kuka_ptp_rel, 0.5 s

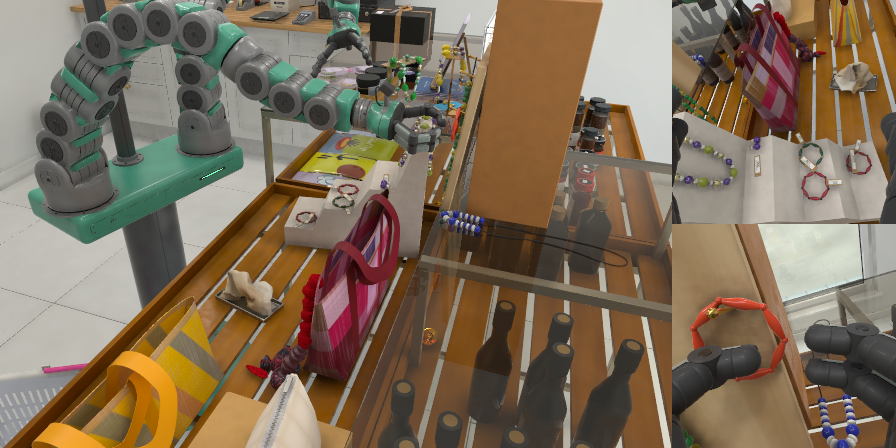R joints -17 13 -4 21 12 -10 100, 904 91 460, 96 28 -7, 25 -94 -24, 25, tips 0 -22 129, 12 20 130, -12 20 130. L joints 28 2 26 25 11 25 -28, 499 312 467, 47 -76 -45, -88 -33 -35, 126, tips 0 75 145, 12 -74 147, -12 -74 147. Camera 1310 -810 850, -50 69 -53, 80 59 0

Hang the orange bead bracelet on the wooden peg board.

R: PTP_REL {A1 0.51, A2 1.18, A3 -0.01, A4 -1.67, A5 1.07, A6 1.01, A7 -1.57}
R: GRIP(26.5)
R: SET_thumb({thumb_x 0.0, thumb_y -1.3, thumb_z 1.3})
R: SET_index({index_x 0.0, index_y 3.4, index_z 1.7})
R: SET_middle({middle_x 0.0, middle_y 2.7, middle_z 1.9})
